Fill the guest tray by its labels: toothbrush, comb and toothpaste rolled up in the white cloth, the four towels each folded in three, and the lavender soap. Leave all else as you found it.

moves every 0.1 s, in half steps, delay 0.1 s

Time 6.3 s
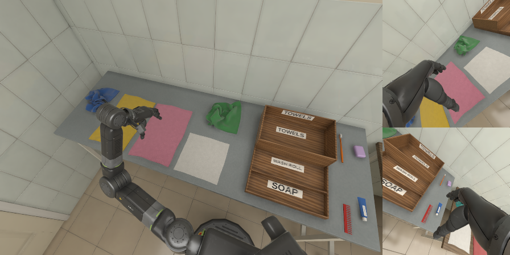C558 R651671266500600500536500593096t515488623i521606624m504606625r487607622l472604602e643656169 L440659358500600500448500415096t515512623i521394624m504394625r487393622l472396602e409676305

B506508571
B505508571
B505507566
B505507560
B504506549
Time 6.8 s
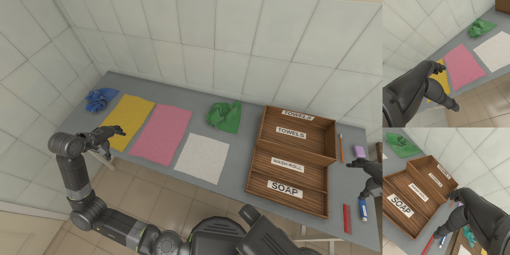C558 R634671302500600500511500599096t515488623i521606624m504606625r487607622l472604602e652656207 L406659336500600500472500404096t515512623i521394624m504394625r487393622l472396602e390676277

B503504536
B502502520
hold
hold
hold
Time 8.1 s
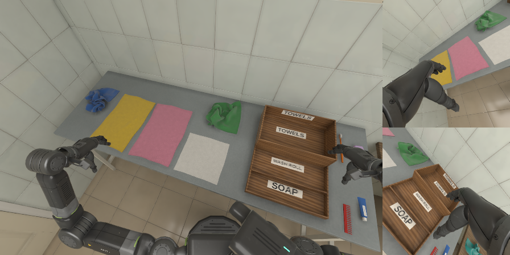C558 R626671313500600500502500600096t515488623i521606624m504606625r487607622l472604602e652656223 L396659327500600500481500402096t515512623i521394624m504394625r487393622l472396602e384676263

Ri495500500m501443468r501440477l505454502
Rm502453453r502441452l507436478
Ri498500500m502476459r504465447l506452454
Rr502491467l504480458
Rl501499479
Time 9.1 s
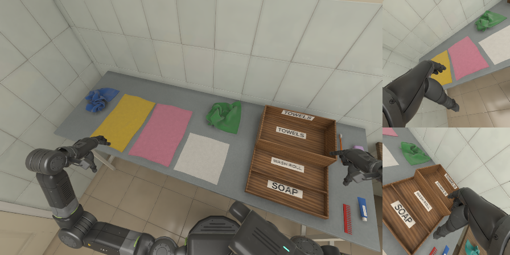C558 R628673311500600500496500600070t515489623i516604624m506544575r490540566l479539560e652658220 L396659327500600500481500402096t515512623i521394624m504394625r487393622l472396602e384676263

R541544464500466500500t500506500i500495500
R539544465500464500500t500510502i500489502
R538546467500464500500t500502500i500498500
R538546467499466498500t500503500i500497500
R538544467497466499500t500505500i500495500
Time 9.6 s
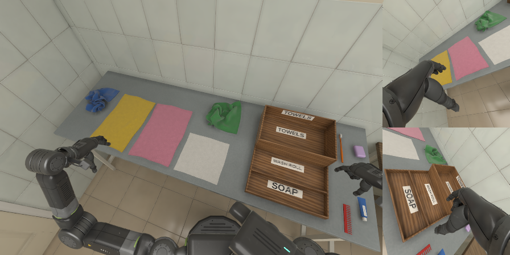C558 R639686301499600501462499593057t515498625i516595626m506544574r490540566l479539559e648665206 L396659327500600500481500402096t515512623i521394624m504394625r487393622l472396602e384676263

R537544465497466499500t500499500i499500500
R538546467500466500500t499503500i499497499
R540544467500466500500t500502499i500497497
R540544467500466500500t500506498i500492492
R538544467499466498500t500508492
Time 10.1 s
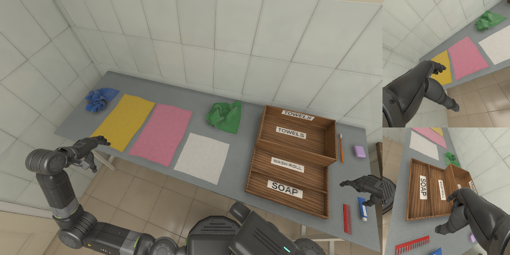C558 R649698291499600500436499576049t515502624i515589624m506544574r490540566l479539559e647669203 L396659327500600500481500402096t515512623i521394624m504394625r487393622l472396602e384676263

R538544467499466498500t500511485i500496493
R538546467497466499500t500508486i500496492
R537544465498466501500i500496492
R537544465500466500500t501504495i501496493
R533544471499470498500t501504497i501496496
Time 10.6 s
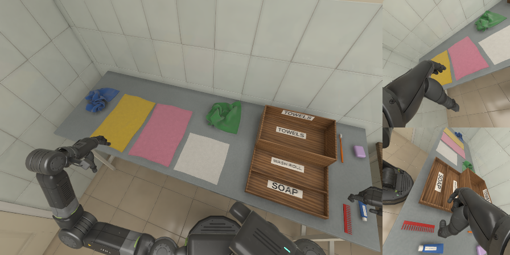C558 R658710282499600500417499555033t515514609i515581612m506544574r490540566l479539559e648671204 L396659327500600500481500402096t515512623i521394624m504394625r487393622l472396602e384676263

R518546484499480498500t500504499i500496499
R506546492t500501499i500499499
R503544495499496498500t500501500i500499500
R503544495499494498500i500499499
R503546495498494501500
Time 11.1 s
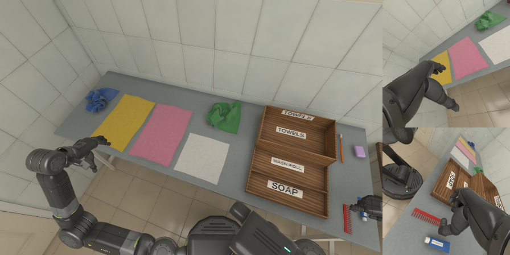C558 R663723277500600500409500541027t516518607i516577608m506544574r490540566l479539559e649673205 L396659327500600500481500402096t515512623i521394624m504394625r487393622l472396602e384676263

R503546497500496500500
R503544497500496500500i500499500
R503544495500496500500t500501500
R503546495500496500500t500503499i500497499m500500499r500500499l500500499
R503538497500496500500t500501499i500499500m500500501r500500501l500499500
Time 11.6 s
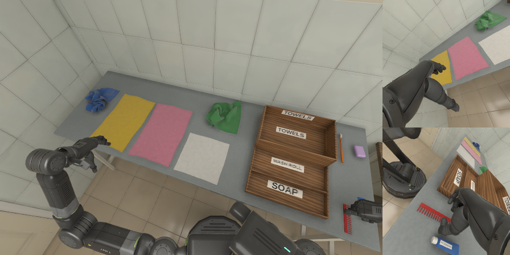C558 R664736275500600500407500537025t516519607i516575608m506544574r490540566l479539559e650674207 L396659327500600500481500402096t515512623i521394624m504394625r487393622l472396602e384676263

R502518499m500500501
R500504500t500499500m500500501r500500501l500500501
hold
hold
hold
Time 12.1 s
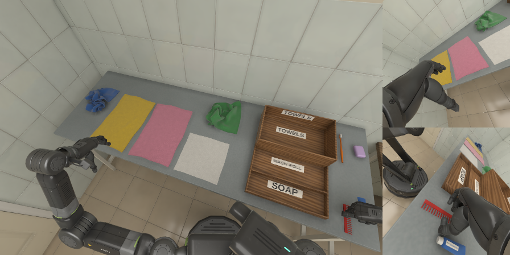C558 R664740275500600500406500535024t516520606i516574607m506544574r490540566l479539560e650674207 L396659327500600500481500402096t515512623i521394624m504394625r487393622l472396602e384676263

hold
R500498506
hold
hold
hold
R498514501
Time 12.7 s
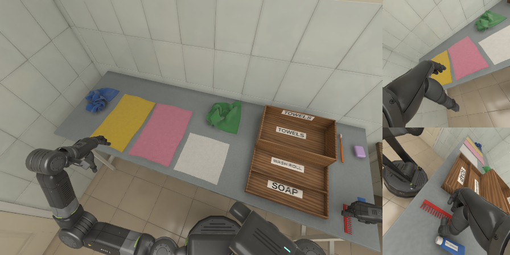C558 R664740275500600500406500535024t516520606i516574607m506544574r490540566l479539560e650674208 L396659327500600500481500402096t515512623i521394624m504394625r487393622l472396602e384676263

R498532501
R499538503
R501536502
R500526500
R500514500
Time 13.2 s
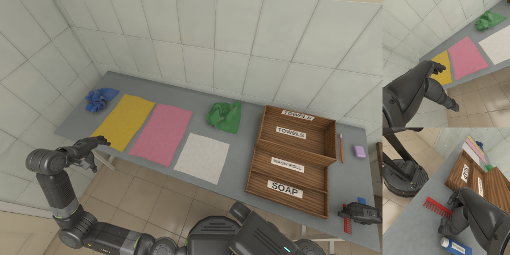C558 R664748275500600500406500535024t516520606i516574607m506544574r490540566l479539560e651675209 L396659327500600500481500402096t515512623i521394624m504394625r487393622l472396602e384676263

R499508503
R499508503
Ri500501501
hold
hold
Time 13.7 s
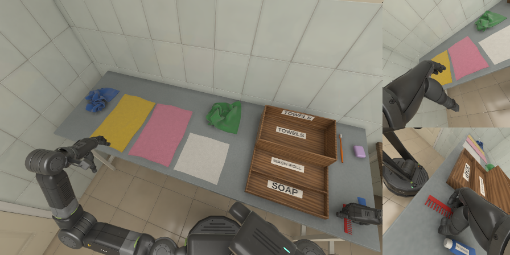C558 R664749275500600500406500535024t516519606i517573607m506544574r490540566l479539560e651675210 L396659327500600500481500402096t515512623i521394624m504394625r487393622l472396602e384676263

R501504502i499502502
R501502502t501502501i500499502
Rt500504500i500496501
hold
Rt500504500i500495501
Rt501503500i501496500
R502502499i501496500
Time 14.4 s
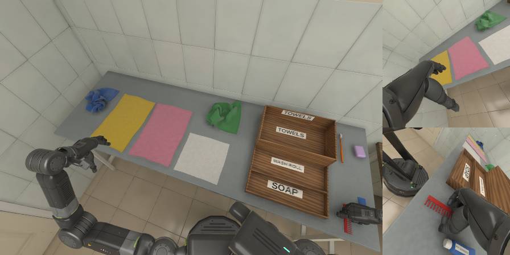C558 R664749275499600500406499535017t516524606i517569607m506544574r490540566l479539560e651675210 L396659327500600500481500402096t515512623i521394624m504394625r487393622l472396602e384676263

Rt501502500i501496500
Ri500498501
Ri500499500m500500499r500500499l500500499
Rt500502499i500498499m500500497r500500497l501500497
hold
Rt500503499i500495499m500500497r500500497
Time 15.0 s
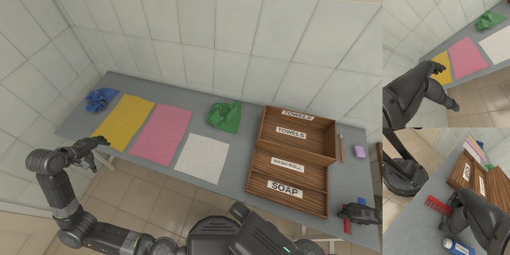C558 R664749275500600500406500535014t517526606i518567607m506544573r490540565l479539558e651675210 L396659327500600500481500402096t515512623i521394624m504394625r487393622l472396602e384676263

Rm500500497r500500497l501500497
Rm500500497r500500497
hold
Rm500500497r500501497l500500498
R501496502
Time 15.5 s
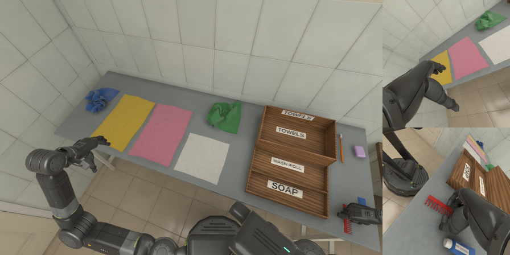C558 R664749275500600500406500535014t517526606i517567607m506544569r490540561l479539555e651675210 L396659327500600500481500402096t515512623i521394624m504394625r487393622l472396602e384676263

R501490502
R501486502m500501498r500501499l500501499
R498484501
R498482501
R499482503m500500499r499501499l500501499
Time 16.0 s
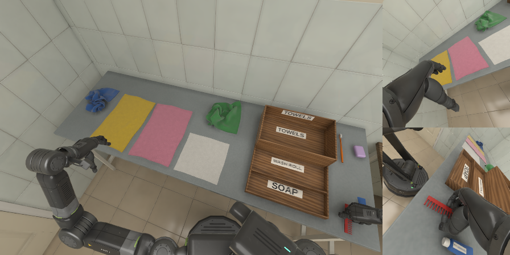C558 R664746275500600500406500535014t517526607i517566608m506544565r490541559l479540553e651675209 L396659327500600500481500402096t515512623i521394624m504394625r487393622l472396602e384676263

R501484502
R501484502
R500484500
R499484503
hold
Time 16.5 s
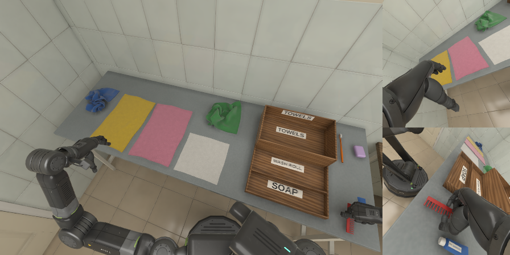C558 R664742275500600500406500535014t517526607i517566608m506544564r490542558l478541552e650674208 L396659327500600500481500402096t515512623i521394624m504394625r487393622l472396602e384676263

hold
hold
hold
R495474506
R489448512
R486438515
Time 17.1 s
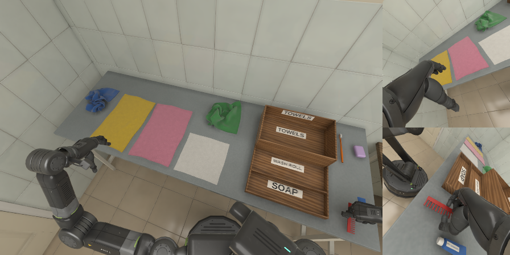C558 R664739276500600500406500535014t517526607i517566608m506544564r490542558l478541552e650674207 L396659327500600500481500402096t515512623i521394624m504394625r487393622l472396602e384676263

R486438517
R488440516
R485442519e501502502
R465456530500506500500e500504500
R445472540500514500500
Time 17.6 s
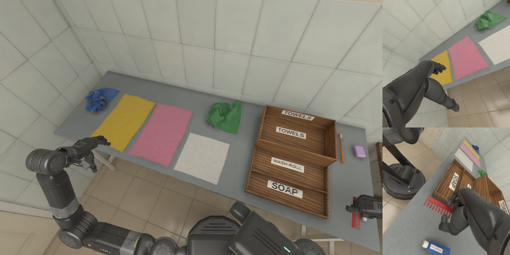C558 R660722280500600500407500536014t517526607i517566608m506544564r490542558l478541552e650673207 L396659327500600500481500402096t515512623i521394624m504394625r487393622l472396602e384676264

R436482543500518500500
R435482545500518500500
R436482545500518500500
R435482547501518502500
R437482547501518502500
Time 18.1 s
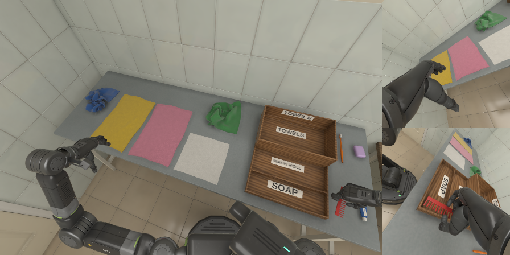C558 R643717291501600500414501550014t517526607i517566608m506544564r490542558l478541552e650672208 L396659327500600500481500402096t515512623i521394624m504394625r487393622l472396602e384676264

R435484545501518502500
R430490543500520500500
R426496540500524500500
R424500538501524502500
R423502536503524501500e510504524
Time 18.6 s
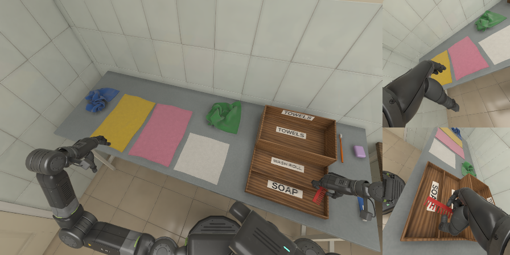C558 R626714301501600499423501564014t517526607i517566608m506544564r490542558l478541552e652671212 L396659327500600500481500402096t515512623i521394624m504394625r487393622l472396602e384676264

R424502538502524499500
R424500538500524500500
R422502539501526502500t498503499i501495498
R424502538501526502500
R426502538501524502500
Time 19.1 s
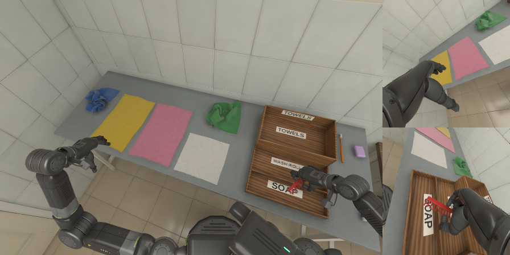C558 R605715311500600500440500580014t517526607i517566608m506544564r490542558l478541552e655672224 L396659327500600500481500402096t515512623i521394624m504394625r487393622l472396602e384676263

R424502538500524500500
R424502538500524500500
R424502538500526500500
R423500536500526500500
R423500536501526502500
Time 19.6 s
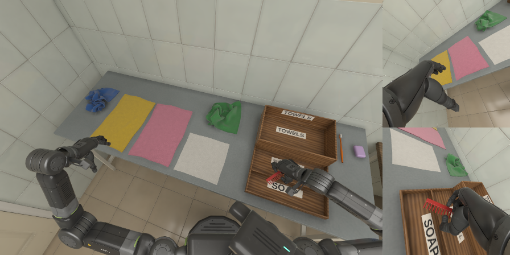C558 R585716321500600499459501591014t515526607i517566608m506544564r490542558l478541552e657679251 L396659327500600500481500402096t515512623i521394624m504394625r487393622l472396602e384676263

R423500536501524502500e458524628
R424502538500524500500e446516628
R424500538502526499500
R423502536500526500500t501503498
R425502534500524500500
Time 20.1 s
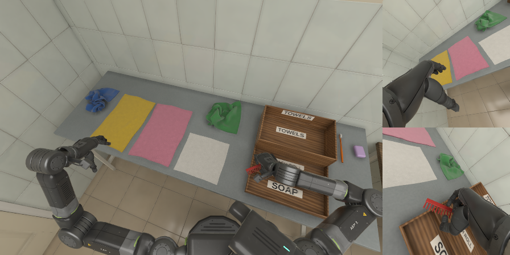C558 R564716331500600500481500598014t515526607i517566608m506544564r490542558l478541552e644685285 L396659327500600500481500402096t515512623i521394624m504394625r487393622l472396602e384675263

R425502536500524500500
R425500536500524500500
R425502536500524500500e407494573
R425510529502520499500e414478560
R426516525502518499500e415476550
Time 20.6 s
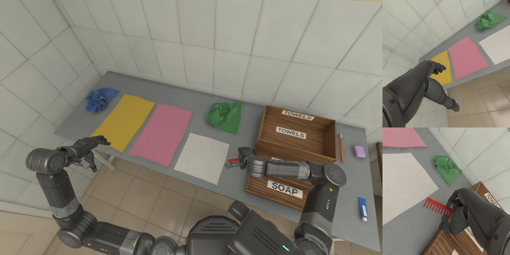C558 R543717340500600499503501600014t516526607i517566608m506544564r490542558l478541552e620687309 L396659327500600500481500402096t515512623i521394624m504394625r487393622l472396602e384676263

R427520523500518500500e419472542
R427522523501516502500e413476536
R427522523501516502500e417474530
R426520523501516502500e412480525
R427520523502516499500e408496520
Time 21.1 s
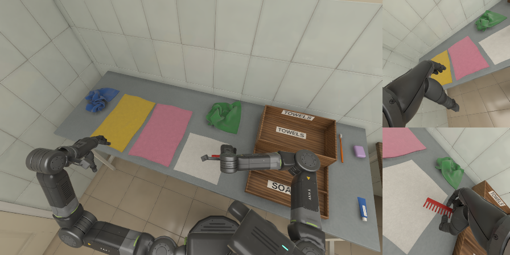C558 R523723347500600499519501598014t516526607i517566608m506544564r490542558l478541552e598680320 L396659327500600500481500402096t515512623i521394624m504394625r487393622l472396602e384676264

R427520521502516499500e408508514
R427522521500518500500e408512508
R431522521501516502500
R448528516501510502500
R471534507
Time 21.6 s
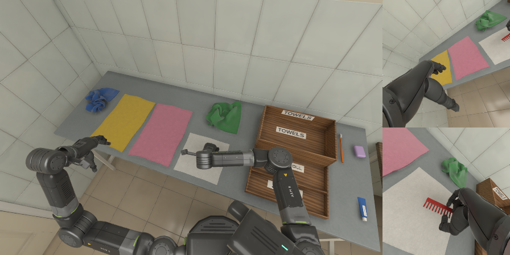C558 R501730354500600499535500594014t517526607i517566608m506544564r490542558l478541552e571682323 L396660327500600500481500402096t515512623i521394624m504394625r487393622l472396602e384676264

R482536503
R485536505
R482538503
R482534503
R490520501
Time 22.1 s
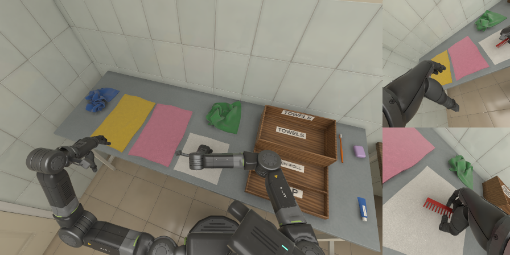C558 R496740356500600499536501593014t517526607i517566608m506544564r490542558l478541552e566688322 L396659327500600500481500402096t515512623i521394624m504394625r487393622l472396602e384676264

R498506501
hold
hold
hold
hold
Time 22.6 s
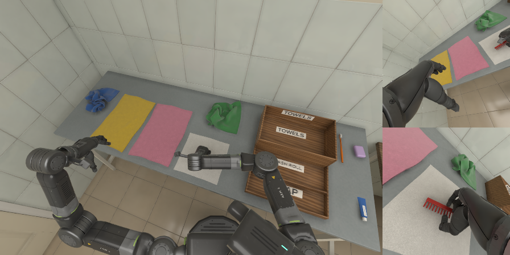C558 R495742356500600500536500593014t517526607i517566608m506544564r490542558l478541552e565689322 L396659327500600500481500402096t515512623i521394624m504394625r487393622l472396602e384676264

R503496495
hold
R503496495
hold
hold
R504506499500502500500
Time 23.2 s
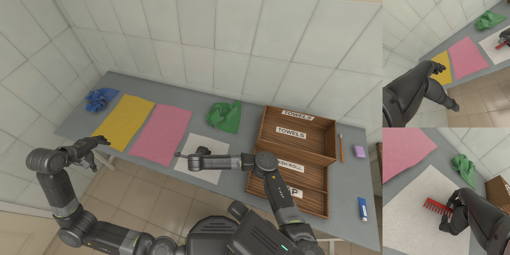C558 R495742355500600500536500593014t517526607i517566608m506544564r490542558l478541552e565689322 L396659327500600500481500402096t515512623i521394624m504394625r487393622l472396602e384676264

R504512499500506500500
R501516497500506500500
R499516498502506499500
R501516497502506499500
R501514497500506500500t500502499i500496499
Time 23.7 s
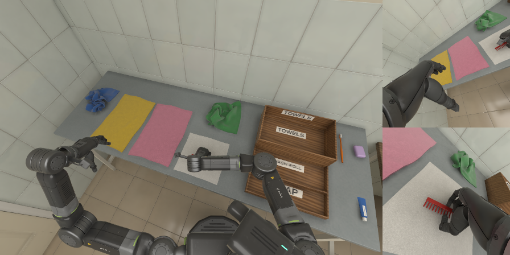C558 R495746356500600500540500592014t517526607i517566608m506544564r490542558l478541552e564692321 L396659327500600500481500402096t515512623i521394624m504394625r487393622l472396602e384676264

Rt500501500i500499500
Rt500499500i500501500
Rt500498500i500502500
Rt500497500i500503500
Rt499494500i499506499m500499504r500500502l500499502
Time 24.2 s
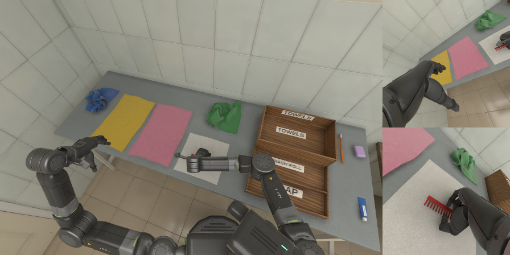C558 R495747355500600500542500591015t516525607i517567608m506544564r490542558l478541552e563692321 L396659327500600500481500402096t515512623i521394624m504394625r487393622l472396602e384676264

Rt500496500m500500506l500499504
Ri499504500m500500506r500499506l500499503
Rm500500506
Rr500499505l500500502
Rl500500503
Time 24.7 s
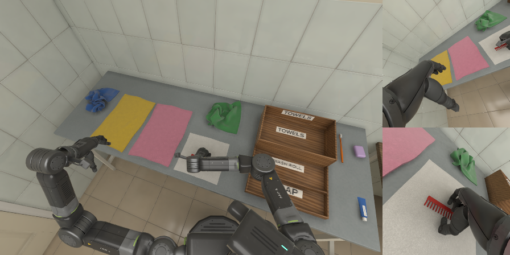C558 R495747355500600500542500591023t516520607i516573608m506544571r490541563l478540555e563692321 L396659327500600500481500402096t515512623i521394624m504394625r487393622l472396602e384676264

Rm500500501l501500502
Rr500500501l501500502
hold
R502486499
R502472499l500499501
